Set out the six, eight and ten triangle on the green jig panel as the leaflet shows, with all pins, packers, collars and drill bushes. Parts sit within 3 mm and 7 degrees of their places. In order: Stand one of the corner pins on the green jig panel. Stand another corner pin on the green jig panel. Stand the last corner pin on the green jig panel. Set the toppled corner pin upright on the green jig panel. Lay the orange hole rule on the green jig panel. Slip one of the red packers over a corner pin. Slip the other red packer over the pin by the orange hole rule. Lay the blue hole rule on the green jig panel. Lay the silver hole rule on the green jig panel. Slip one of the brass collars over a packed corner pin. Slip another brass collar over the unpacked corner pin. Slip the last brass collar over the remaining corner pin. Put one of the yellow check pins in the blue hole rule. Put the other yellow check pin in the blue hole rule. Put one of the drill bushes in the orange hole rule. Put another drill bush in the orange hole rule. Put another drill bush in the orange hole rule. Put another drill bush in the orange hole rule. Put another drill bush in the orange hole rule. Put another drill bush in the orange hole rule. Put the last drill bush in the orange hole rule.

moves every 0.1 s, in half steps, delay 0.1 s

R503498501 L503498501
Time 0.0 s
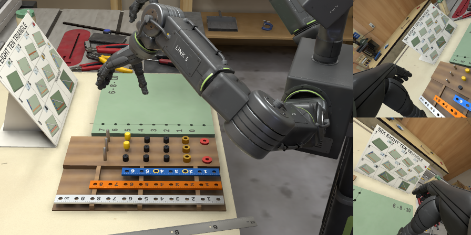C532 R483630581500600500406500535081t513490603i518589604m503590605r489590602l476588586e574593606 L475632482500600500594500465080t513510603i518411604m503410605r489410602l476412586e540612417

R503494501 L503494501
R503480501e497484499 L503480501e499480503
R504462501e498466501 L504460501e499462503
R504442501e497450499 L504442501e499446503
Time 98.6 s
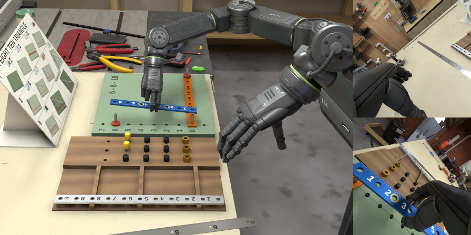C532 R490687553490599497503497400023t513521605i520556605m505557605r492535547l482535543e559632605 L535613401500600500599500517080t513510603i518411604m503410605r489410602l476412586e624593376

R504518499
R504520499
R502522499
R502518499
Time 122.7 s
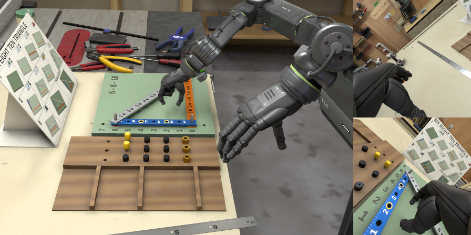C532 R503688559498600501400498502020t513516604i513561605m505537562r492534555l482533550e574627616 L535613401500600500599500517080t513510603i518411604m503410605r489410602l476412586e624593377

R540500415499452498500i500501500
R540500415499452498500t500499500
R538510418499456496500
R535524421497460499500
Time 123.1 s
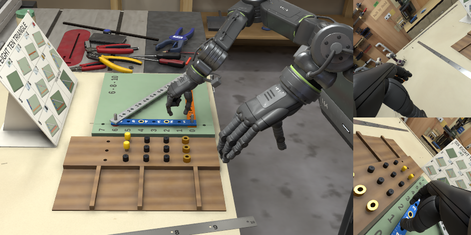C532 R509688545499600501403499475020t512517605i513562605m505536562r492534555l482533550e570625614 L535613401500600500599500517080t513510603i518411604m503410605r489410602l476412586e624593377

R529538436497470499500
R520548458497480499500
R512542479
R506528492
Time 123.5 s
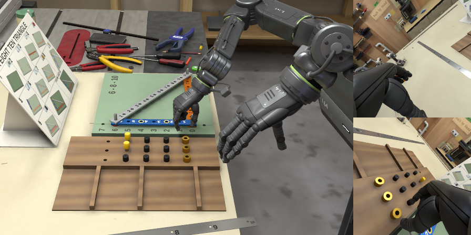C532 R514693534500600500410500457020t513517605i513562605m505536562r492534555l482533550e565626610 L535613401500600500599500517080t513510603i518411604m503410605r489410602l476412586e624593377

hold
hold
hold
R503498501
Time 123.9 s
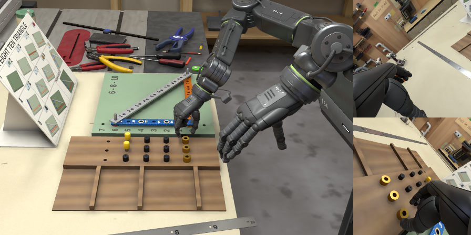C532 R514697532500600499410500456020t513517605i513562605m505536562r492534555l482533550e563628609 L535613401500600500599500517080t513510603i518411604m503410605r489410602l476412586e624593377

hold
R503506501
R503518501
R503528501
R503530501
R503524501t500506500i500496500
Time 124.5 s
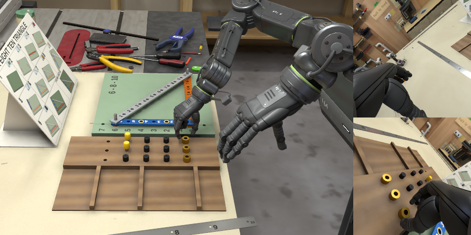C532 R514699533500600499410500456020t513517605i513562605m505536562r492534555l482533550e563629608 L535613401500600500599500517080t513510603i518411604m503410605r489410602l476412586e624593377

Re492500494
Ri500496500
Rt500505500i500496500
Rt500504500i500496500
